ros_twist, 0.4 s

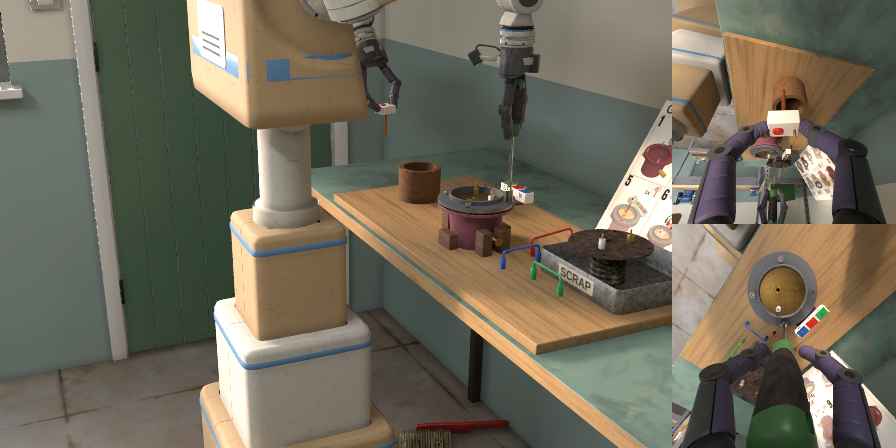R 388 -162 249, 1 0 -100, 77 64 0, 34, tips 0 -26 146, 0 25 147. L 331 271 218, 13 -47 -88, 97 26 0, 31, tips 0 24 146, 0 -23 146. Base. Camera -442 -1405 591, 34 88 -34, 93 -37 -1

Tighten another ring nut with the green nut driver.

right_twist: {linear: {x: -0.001, y: 0.000, z: 0.000}, angular: {x: 0.00, y: 0.00, z: 2.16}}
right_gripper: {position: 0.040}
right_thumb: {thumb_x: 0.000, thumb_y: 0.000, thumb_z: 0.000}
right_index: {index_x: 0.000, index_y: 0.000, index_z: 0.000}
left_twist: {linear: {x: 0.000, y: 0.000, z: 0.000}, angular: {x: 0.00, y: 0.00, z: 0.00}}
left_gripper: {position: 0.016}
left_thumb: {thumb_x: 0.000, thumb_y: 0.000, thumb_z: 0.000}
left_index: {index_x: 0.000, index_y: 0.000, index_z: 0.000}
cmd_vel: {linear: {x: 0.000, y: 0.000}, angular: {z: 0.000}}
